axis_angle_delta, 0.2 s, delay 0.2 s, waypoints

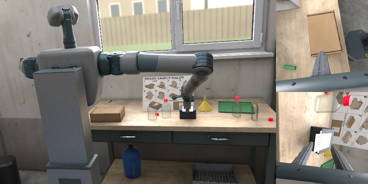R 503 -610 115, 77 -4 -64, 64 -4 77, 64. L 593 130 160, 0 -42 -91, -100 1 0, 0. Base. Camera -1138 -555 690, 95 17 -26, 16 -98 -8

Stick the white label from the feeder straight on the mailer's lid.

right position: 2.0 -0.1 -2.1; rotation: -0.41 0.74 0.52 0.8
left position: 0.0 0.0 0.0; rotation: -0.89 0.43 -0.13 0.1
base: 0.0 0.0 0.0
